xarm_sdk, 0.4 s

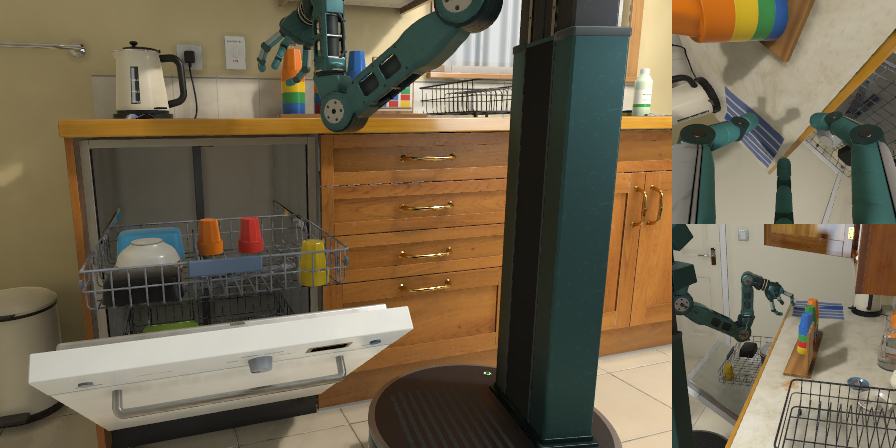R 446 -358 1030, 50 -36 -79, -4 90 -43, 69, tips 0 -43 152, 37 22 152, -37 21 152. Base. Camera 440 983 890, -10 -98 -19, -99 11 -1
arm.set_servo_cartesian([445.7, -357.8, 1029.6, -151.3, 25.7, -164.1])
arm.set_gripper_position(398)
arm.move_thumb(0.0, -42.9, 152.1)
arm.move_index(37.3, 21.5, 152.2)
arm.move_middle(-37.0, 21.4, 152.2)
base.move(0.0, 0.0, 0.0)

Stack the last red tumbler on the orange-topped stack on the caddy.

arm.set_servo_cartesian([455.4, -276.4, 946.7, -154.0, 26.4, -170.9])
arm.set_gripper_position(397)
arm.move_thumb(0.0, -42.8, 152.1)
arm.move_index(37.3, 21.9, 152.1)
arm.move_middle(-37.0, 21.7, 152.2)
